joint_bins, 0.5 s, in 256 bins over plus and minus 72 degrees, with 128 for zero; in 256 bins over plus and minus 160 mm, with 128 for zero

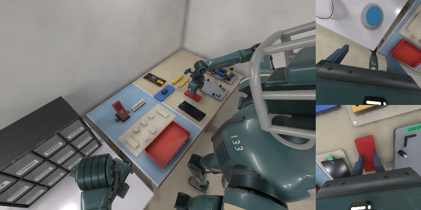R joints 69 90 -86 123 -99 76 -131, 321 -392 26, 1 0 -100, -25 -97 0, 28. L joints 86 65 -67 119 -82 109 -125, 377 283 199, -1 1 -100, 1 -100 -1, 110. Torso joints 418. Base. Camera 233 295 715, 29 -56 -78, -89 -45 0

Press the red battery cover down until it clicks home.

125 126 126 126 125 124 128 66 128 127 128 127 128 128 128 255 127 128 128 128
